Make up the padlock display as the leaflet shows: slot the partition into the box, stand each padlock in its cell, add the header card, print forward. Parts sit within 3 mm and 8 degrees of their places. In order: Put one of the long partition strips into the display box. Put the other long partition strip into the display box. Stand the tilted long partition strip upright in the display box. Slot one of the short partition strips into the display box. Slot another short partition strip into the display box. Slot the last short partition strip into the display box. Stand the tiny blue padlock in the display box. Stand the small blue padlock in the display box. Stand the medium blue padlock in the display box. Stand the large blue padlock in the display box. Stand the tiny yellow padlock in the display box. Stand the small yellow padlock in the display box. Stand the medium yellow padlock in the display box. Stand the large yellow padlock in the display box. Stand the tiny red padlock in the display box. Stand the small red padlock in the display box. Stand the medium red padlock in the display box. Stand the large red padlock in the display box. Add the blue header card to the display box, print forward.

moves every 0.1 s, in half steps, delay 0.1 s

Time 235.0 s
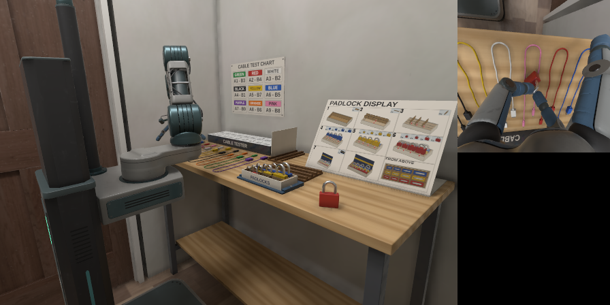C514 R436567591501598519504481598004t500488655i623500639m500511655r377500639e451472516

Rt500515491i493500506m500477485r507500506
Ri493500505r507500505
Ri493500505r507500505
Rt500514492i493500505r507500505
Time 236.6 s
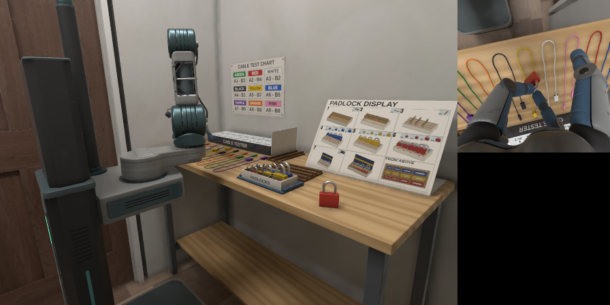C514 R457557562506598519532480593001t500489655i598500655m500509655r402500655e462463488

R564484407498524500500t500507496
R566484407498524500500m500490495
R566482407498524500500
R564482409496526500500
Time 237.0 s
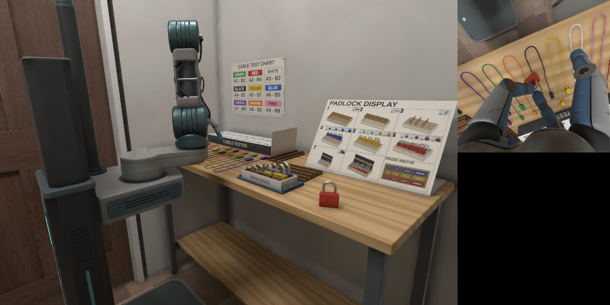C514 R469554545508598518546481587001t500489655i598500655m500509655r402500655e468462468

R564484409496526500500
R566484409498524500500
R566482407498524500500e494504418
R564482407498524500500
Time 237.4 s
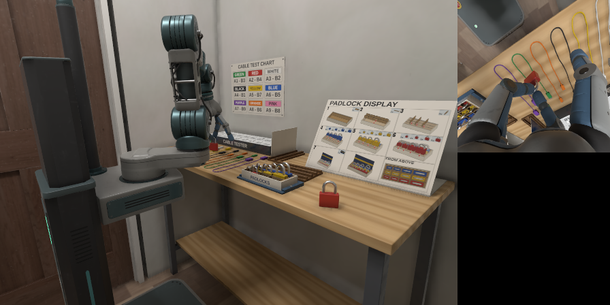C514 R485550523511598515562482576001t500489655i598500655m500510655r402500655e468463448

R564484409498524500500
R564484411498526500500
R564484409498520500500
R566482407500512500500
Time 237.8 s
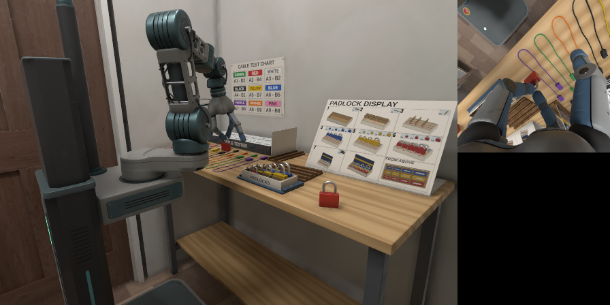C514 R498547504513598512575482564001t500489655i598500655m500510655r402500655e464464433

R566482409
R564484409
R564484409
R564484409
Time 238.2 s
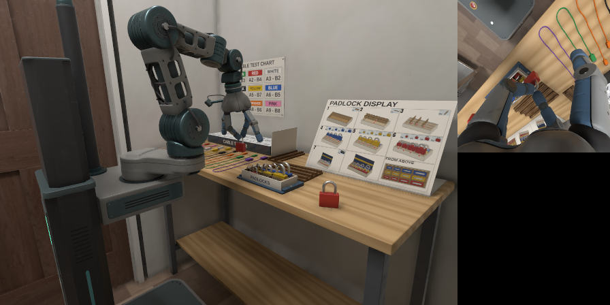C514 R512543484513598512577482561001t500489655i598500655m500510655r402500655e454465427

R564488409
R564500411
R553528428
R533564456
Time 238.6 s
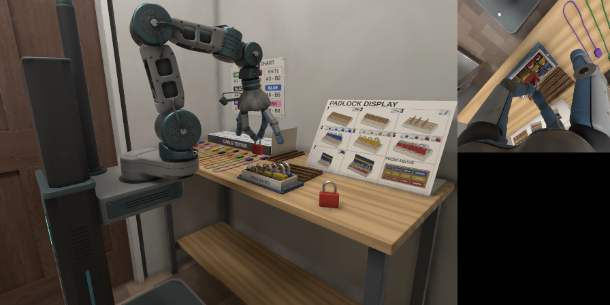C514 R526542465513598512577482561001t500489655i598500655m500510655r402500655e453463429

R515578481
R504566494
R500542498
R498518502t500506497m500489493
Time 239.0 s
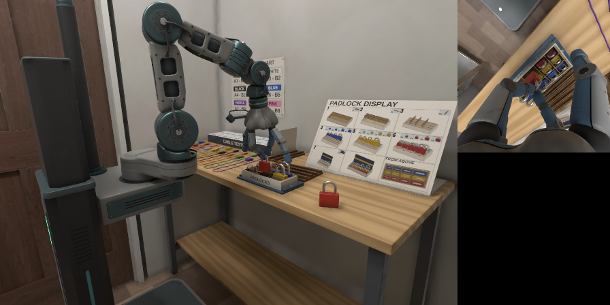C514 R529557461513598512577483561001t500489655i598500655m500510655r402500655e459462431

hold
hold
hold
R498500500500502498500
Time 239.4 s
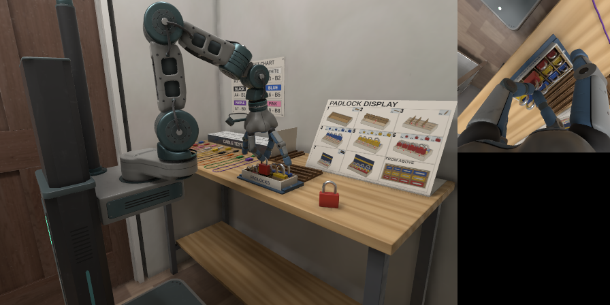C514 R529558461513598512577482561001t500489656i598500655m500509655r402500655e460462431

R496500498500506498500
R494502498500506500500
R498506500500504500500
R500510500
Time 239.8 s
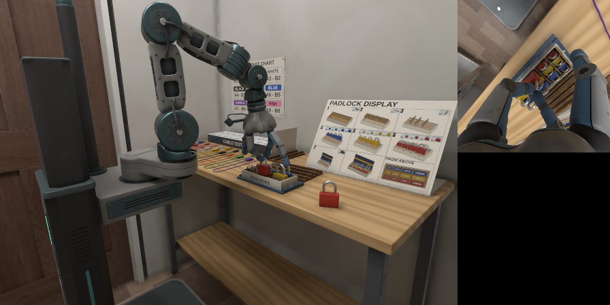C514 R528558461514598511579482559001t500489656i598500655m500509655r402500655e459462431

R500510500
R498510500
R498510500
R500512500
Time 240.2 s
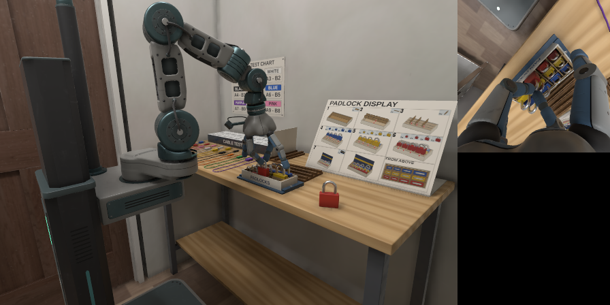C514 R528561461514598511579482558001t500489656i598500655m500509655r402500655e459462431

R502512500
R500510500
R500510500
R500510500
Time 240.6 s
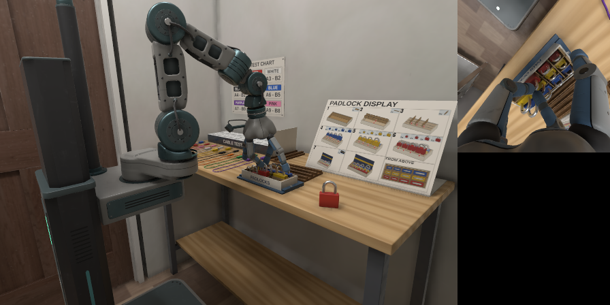C514 R528563461514598511579482558001t500489656i598500655m500509655r402500655e461462432

R500512500
R500510500
R500506500
R500504500
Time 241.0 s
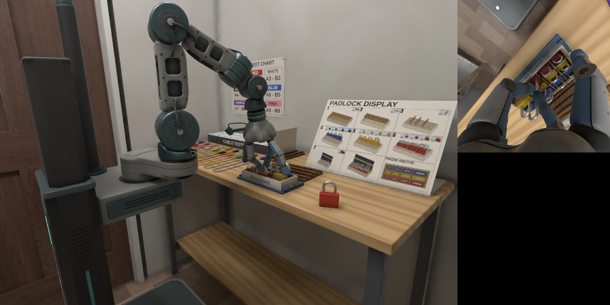C514 R528566461514598511579482558001t500489656i598500655m500509655r402500655e462462432

hold
hold
Rt500498499m500503500
Rt500496499
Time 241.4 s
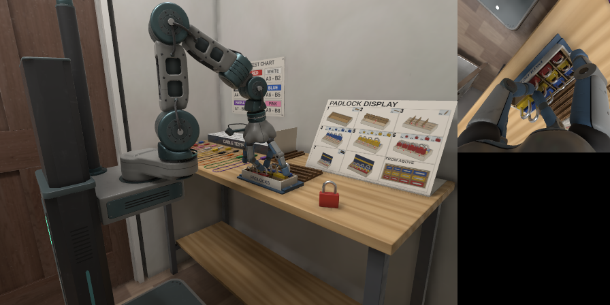C514 R528566461514598511579482558001t500489656i598500655m500509655r402500655e463462433

hold
Rt500496499m500502500
Rt500495502m500500501
Rm500498500
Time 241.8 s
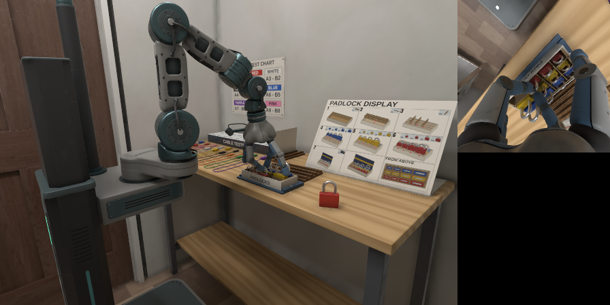C514 R528566461514598511579482558008t500485654i598500655m500512655r402500655e463462433

hold
Rt500499501m500497500
Rt500499501
Rm500499501
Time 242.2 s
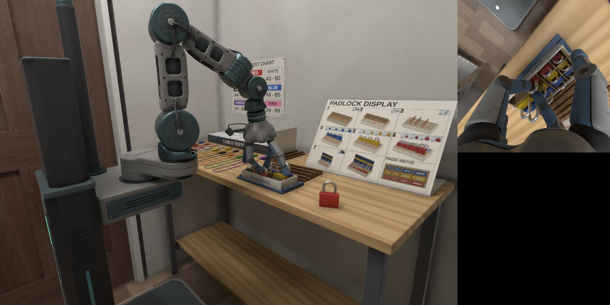C514 R528566461514598511579482558010t500481657i598500655m500510655r402500655e463462433

Rm500501501
Rm500502501
Rt500503500i522500487m500507501r478500487
R498494500i521500487r479500487e497500490
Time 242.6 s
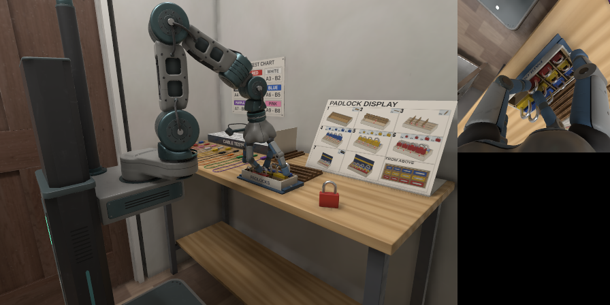C514 R528566461514598511579482558012t500480657i598500655m500511656r402500655e463462433

R500484500t500502500i518500488m500505501r482500488
R502470496500498500500i512500490r488500490
R507460491500494502500
R526456470498486504500i505500496r495500496
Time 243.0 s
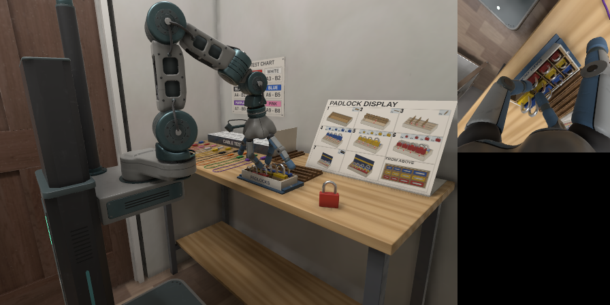C514 R529562460514598511579482559015t500483657i621500641m500517657r379500641e461462431

R544462447496478506500
R559474432494476506500
R563486426494476504500
R565494425494474504500
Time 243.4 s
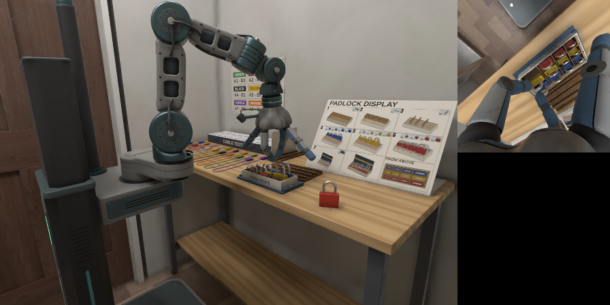C514 R538554449509599510569487571015t500483657i624500638m500517658r376500638e466462430

R567496423492474505500
R567498423492476503500
R565498425492476503500
R565498425492476503500
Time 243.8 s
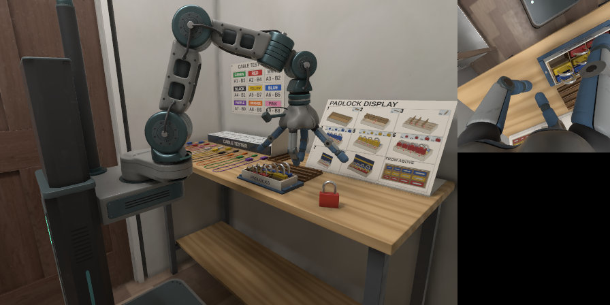C514 R552554432503600507554492583015t500483657i624500638m500517658r376500638e480465428

R565500427492476503500
R559502432492476501500
R552502440492480501500
R537510459494486500500
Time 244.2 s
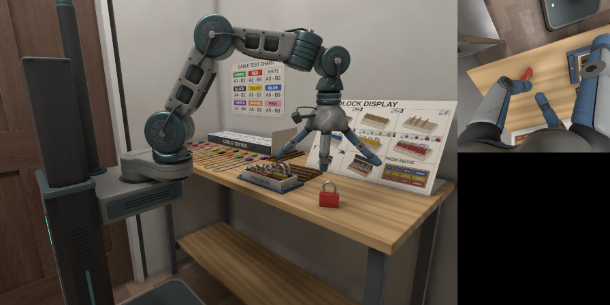C514 R565554417500600503538497592015t500483657i624500638m500517658r376500638e494471424

R521520481496492500500
R508516493496496498500
hold
hold
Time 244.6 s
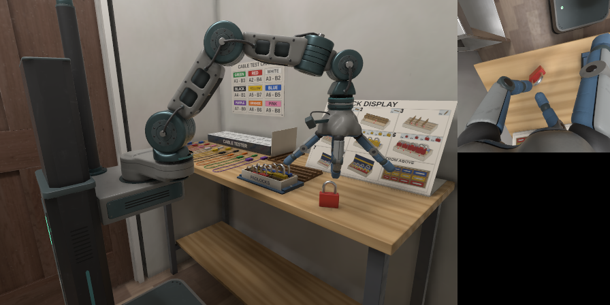C514 R569556412500600500533500594015t500483657i624500638m500517658r376500638e499475423

hold
R490514507500494500500
R483526511500490500500
R487532509
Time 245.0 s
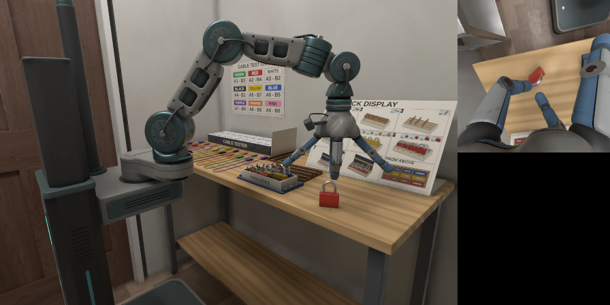C514 R567558413500600500530500595015t500483657i624500638m500517658r376500638e499475423

R494528502500498500500
R498522500e501508492
R500512500
R500506500
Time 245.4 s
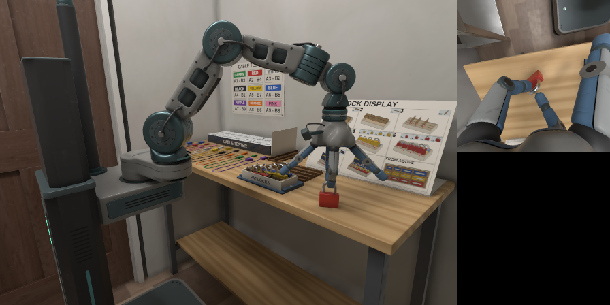C514 R566564414500600500529500596015t500483657i624500638m500517658r376500638e498475422

hold
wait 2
Rt500502499m500496498
Rt500509495i497500502m500485492r503500502
Rt500503499i499500500m500495498r501500500
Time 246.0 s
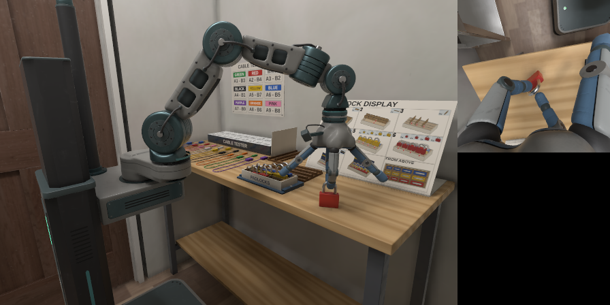C514 R566564414500600500529500596014t500483657i624500638m500516657r376500638e499476422

Rt500509495i497500503m500486492r503500503
Rt500516491i495500505m500477485r505500505
Rt500519488i493500505m500473480r507500505
Ri493500505m500474481r507500505
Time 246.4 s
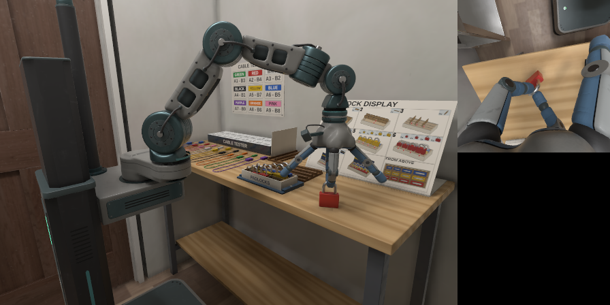C514 R566564414500600500529500596003t500488655i621500641m500509654r379500641e499476422

Ri493500505r507500505
Ri493500505r507500505
Ri493500505r507500505
Ri493500505r507500505
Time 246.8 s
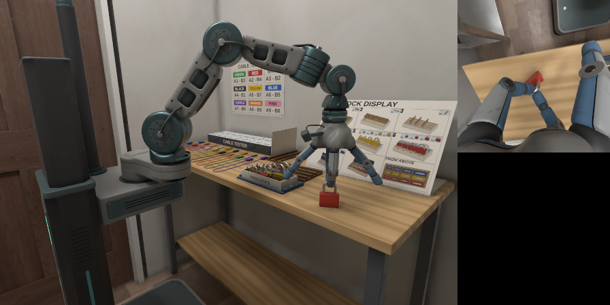C514 R566564414500600500529500596002t500489655i612500647m500509654r388500647e499476422

Ri493500504r507500504
Ri493500504r507500504
R498496500i494500503r506500503
Ri494500503r506500503
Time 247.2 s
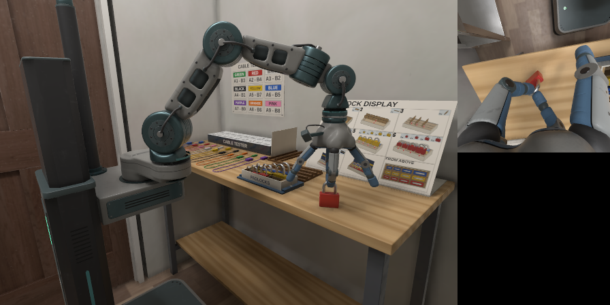C514 R566564414500600500529500596002t500489655i604500652m500509654r396500652e499476422

R500498500
hold
hold
R496478502500504500500t500516490i498500501m500475482r502500501
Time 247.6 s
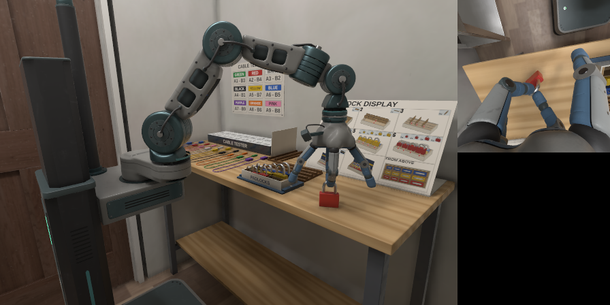C514 R566564414500600500529500596002t500489655i599500655m500509654r401500655e499476422

R488460505500508500500t500514492m500478485
R463452513500518500500t500513492m500479486
R435456522500526500500t500512493m500481487
R416468532500530500500m500481488
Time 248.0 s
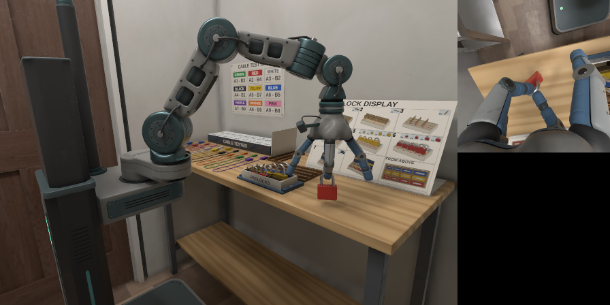C514 R563558415500600500535500594002t500488655i597500656m500509654r402500656e494472423

R411480540500530500500t500511494m500482489
R417488554500530502500
R429490569500530502500
R450492586502530502500m500483489
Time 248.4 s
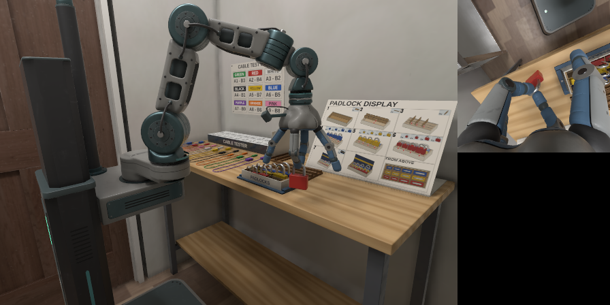C514 R545553424501600500555500583002t500488655i597500656m500509654r403500656e476464426

R468492594502530502500
R482494593500528502500
R490498585500526502500
R494508559502518502500
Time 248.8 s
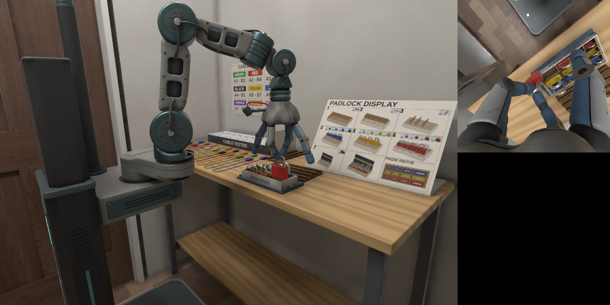C514 R537551442501600499572500569002t500488655i597500656m500509654r403500656e470462432

R496518532502510502500
R497514512
R500504504
hold
